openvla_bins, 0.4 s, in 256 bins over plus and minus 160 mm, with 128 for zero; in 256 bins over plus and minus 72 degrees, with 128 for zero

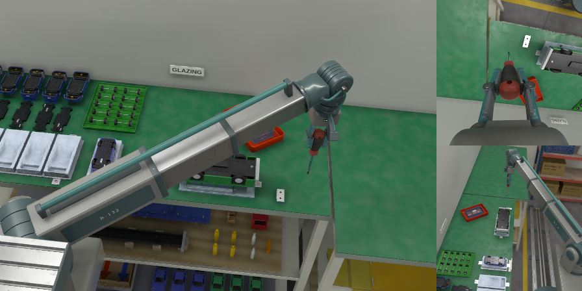R 272 -13 1505, -5 66 75, -99 5 -12, 28. Base. Camera 1337, 5 -67 -74

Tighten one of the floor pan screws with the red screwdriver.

128 125 125 128 127 127 61 128 128 128
